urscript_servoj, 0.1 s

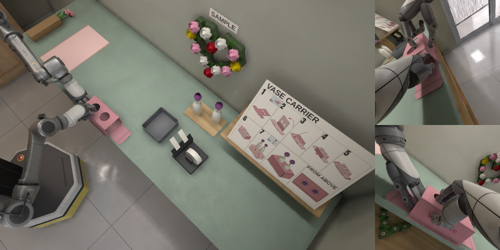R joints 25 24 -57 111 -5 -58 48, 582 13 852, 30 16 -94, 83 45 34, 19, tips 16 35 133, 25 72 135, 7 69 134, -11 44 66. L joints 39 53 -71 112 49 -35 13, 543 124 782, -2 -10 -100, -52 85 -7, 40, tips 30 -104 101, 29 -155 104, 6 -166 110, -19 -157 105. Torso joints 760. Base. Camera 858 -641 1930, 13 38 -91, 95 -32 0
servoj([0.4362, 0.4236, -0.9917, 1.9354, -0.0879, -1.0135, 0.8425]) # right
rq_move(209) # right
set_thumb([0.016, 0.035, 0.133]) # right
set_index([0.025, 0.072, 0.135]) # right
set_middle([0.007, 0.069, 0.134]) # right
set_ring([-0.011, 0.044, 0.066]) # right
servoj([0.6724, 0.9225, -1.2333, 1.9524, 0.8501, -0.6033, 0.2338]) # left
rq_move(157) # left
set_thumb([0.030, -0.104, 0.101]) # left
set_index([0.029, -0.155, 0.104]) # left
set_middle([0.006, -0.166, 0.110]) # left
set_ring([-0.019, -0.157, 0.105]) # left
set_torso([0.760])
set_base([0.000, 0.000, 0.0000])

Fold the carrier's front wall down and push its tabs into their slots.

servoj([0.4370, 0.4254, -0.9894, 1.9457, -0.0906, -1.0163, 0.8422]) # right
rq_move(246) # right
set_thumb([0.017, 0.049, 0.128]) # right
set_index([0.024, 0.064, 0.133]) # right
set_middle([0.006, 0.063, 0.132]) # right
set_ring([-0.011, 0.045, 0.063]) # right
servoj([0.6868, 0.9155, -1.2451, 1.9448, 0.8636, -0.6356, 0.2411]) # left
rq_move(194) # left
set_thumb([0.030, -0.105, 0.101]) # left
set_index([0.029, -0.156, 0.104]) # left
set_middle([0.003, -0.156, 0.120]) # left
set_ring([-0.019, -0.156, 0.105]) # left
set_base([0.000, 0.000, -0.0003])
